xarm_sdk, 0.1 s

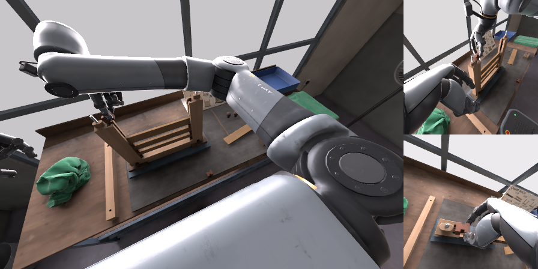R 539 124 404, -28 19 -94, 89 -31 -33, 6, tips 17 31 123, 25 63 124, 6 45 63, -14 43 56. L 410 319 442, -30 -36 -88, -87 48 10, 18, tips 17 -22 124, 26 -71 125, 6 -44 75, -13 -40 67. Base. Head -24 55. Camera 116 -29 742, 52 -23 -82, -41 -91 0
right.set_servo_cartesian([538.8, 123.5, 404.4, -160.9, -4.7, 69.1])
right.set_gripper_position(56)
right.move_thumb(16.9, 30.9, 123.3)
right.move_index(24.9, 62.5, 124.2)
right.move_middle(5.6, 45.0, 63.1)
right.move_ring(-13.6, 43.2, 56.1)
left.set_servo_cartesian([409.9, 318.5, 442.4, 173.5, -27.5, -116.2])
left.set_gripper_position(162)
left.move_thumb(16.7, -22.4, 123.9)
left.move_index(25.7, -70.6, 125.2)
left.move_middle(5.6, -43.8, 74.8)
left.move_ring(-13.1, -40.2, 66.6)
base.move(0.0, 0.0, 0.0)
head.move(-23.9, 55.0)

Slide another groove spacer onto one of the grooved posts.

right.set_servo_cartesian([537.7, 124.4, 396.0, -160.9, -4.2, 68.2])
right.set_gripper_position(0)
right.move_thumb(20.6, 49.0, 117.8)
right.move_index(23.9, 44.8, 117.5)
right.move_ring(-13.5, 43.2, 56.0)
left.set_servo_cartesian([410.1, 318.9, 442.3, 173.5, -27.5, -116.2])
left.set_gripper_position(167)
left.move_thumb(16.9, -22.0, 123.9)
left.move_index(25.9, -70.6, 125.2)
left.move_middle(5.6, -43.8, 74.9)
left.move_ring(-13.2, -40.2, 66.5)
